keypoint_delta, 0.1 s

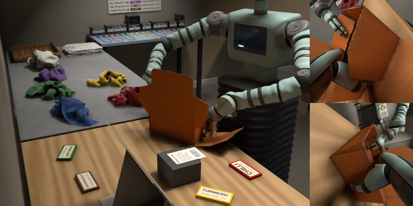R 24 644 1470, -18 90 -40, 76 -13 -64, 47, tips 12 23 105, 18 84 105, 4 82 105. L 174 671 1303, -26 94 -23, 75 5 -66, 0, tips 12 -23 104, 17 -33 102, 4 -32 101. Base. Camera 686, -1 37 93, 100 2 0

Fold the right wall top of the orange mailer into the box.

R499502500504498495496500503t501505498i500498501m500498500 L501505499499500501499500501t503474491i497514491m502513489 B500500500
